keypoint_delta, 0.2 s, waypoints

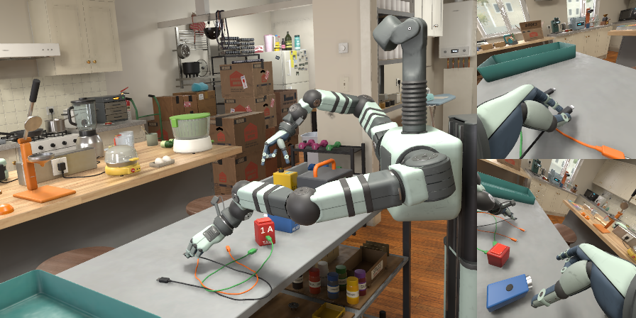R 106 344 1596, 0 93 -37, -100 1 4, 53, tips 12 -5 105, 12 84 105, 5 36 63, -9 34 55. L -176 530 1263, -51 77 39, 61 0 79, 2, tips 18 -30 105, 13 -51 105, 5 -38 52, -8 -36 47. Base. Camera 573, -1 20 98, 100 7 0

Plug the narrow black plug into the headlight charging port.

R500500500496500500505500499t500500500i500500500m500500500r500499500 L534483501504500502507500510t498488496i502511496m500500500r500501501 B500500500
